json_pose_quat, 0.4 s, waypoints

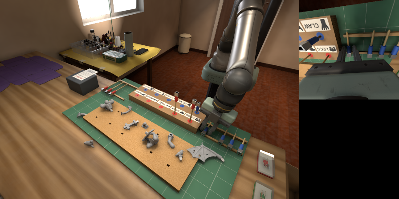R 659 94 29, 7 -17 -98, 8 98 -16, 22. Base. Camera 1122 138 491, -66 -44 -61, -56 83 0
{"arm": {"position": [0.659, 0.094, 0.029], "rotation": [0.040, 0.038, 0.995, -0.083], "gripper": 0.022}, "base": [0.000, 0.000, 0.000]}

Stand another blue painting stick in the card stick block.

{"arm": {"rotation": [0.037, 0.037, 0.995, -0.084], "gripper": 0.000}}
